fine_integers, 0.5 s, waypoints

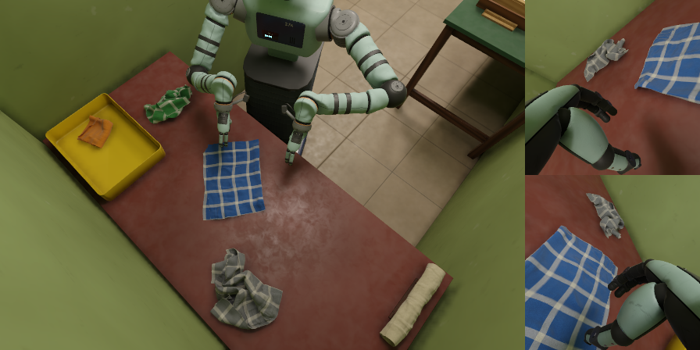R 525 -74 160, 2 0 -100, 98 18 2, 55, tips 12 5 104, 17 73 106, 3 73 105. L 518 179 165, -1 0 -100, -100 -2 1, 55, tips 13 -6 105, 18 -73 105, 3 -73 105. Base. Camera 1063 234 1178, -39 -12 -91, -31 95 1
52506,-7400,15979,20063,23951,213,5523,1229,537,10441,1744,7332,10558,328,7309,10540,51796,17890,16476,22370,-22002,-66,5489,1278,-564,10472,1759,-7316,10534,312,-7312,10491,0,0,0

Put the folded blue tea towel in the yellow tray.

65081,-10653,7102,16932,26498,30,5589,1239,485,10438,1740,7366,10555,332,7344,10541,57261,5963,7033,26537,-16830,-5,5555,1288,-512,10468,1755,-7350,10532,316,-7347,10492,1,3,2
